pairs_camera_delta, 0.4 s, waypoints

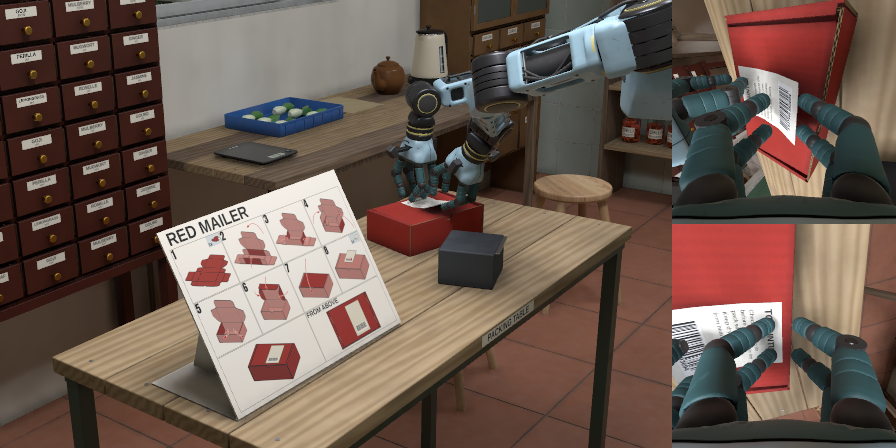R 176 -72 2175, -6 91 41, -63 -36 69, 16, tips 19 -16 131, 19 16 131, -19 16 131, -19 -16 131. L 241 -61 2095, -35 63 69, 52 74 -42, 26, tips 19 21 131, 19 -21 131, -19 -21 131, -19 21 131. Base. Camera 739, -1 -94 -33

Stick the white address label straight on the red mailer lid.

R: position x=+0 y=+4 z=+3 rotation rx=+0.3 ry=+0.0 rz=+0.1 grip=+1 thumb thumb_x=+0 thumb_y=+1 thumb_z=+0 index index_x=+0 index_y=+0 index_z=+0 middle middle_x=+0 middle_y=+0 middle_z=+0 ring ring_x=+0 ring_y=-2 ring_z=+1 | L: position x=+7 y=-3 z=-29 rotation rx=+2.6 ry=-0.8 rz=+2.1 grip=+1 thumb thumb_x=+0 thumb_y=+0 thumb_z=+0 index index_x=+0 index_y=+0 index_z=+0 middle middle_x=+0 middle_y=+0 middle_z=+0 ring ring_x=+0 ring_y=+0 ring_z=+0 | base forward=+0 left=+0 turn_left=+0.0
